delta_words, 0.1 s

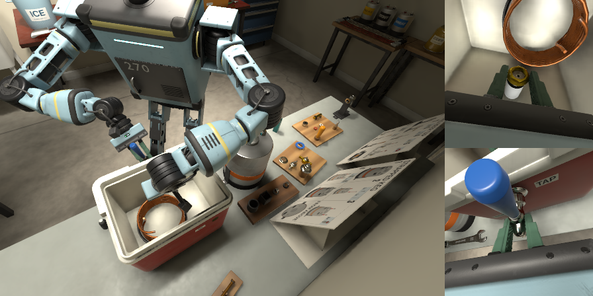R -231 628 467, 54 71 -45, -79 26 -55, 21. L -149 618 340, -21 93 28, -84 -3 -54, 36. Base. Camera 1542, 4 76 65, 100 -6 0

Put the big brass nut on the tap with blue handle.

R down 1 tipaway 6 tipright 10 close 21 L down 1 away 2 tipnear 8 tipleft 13 close 36 B500500500
